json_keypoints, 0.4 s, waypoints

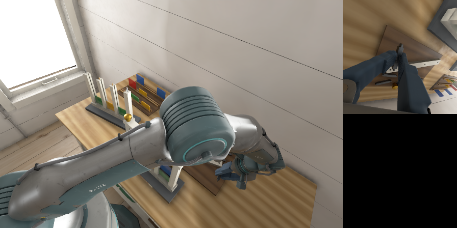R 519 -346 828, -2 34 -94, -8 94 34, 10. Base. Camera 115 -279 1500, 60 32 -73, 56 -82 11
{"arm": {"points": [521.2, -387.7, 940.3, 520.1, -360.5, 822.5, 517.8, -332.4, 832.8]}, "base": [0.0, 0.0, 0.000]}

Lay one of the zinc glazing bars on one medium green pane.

{"arm": {"points": [532.0, -240.0, 1016.5, 519.9, -213.5, 899.3, 508.6, -190.0, 909.1]}}
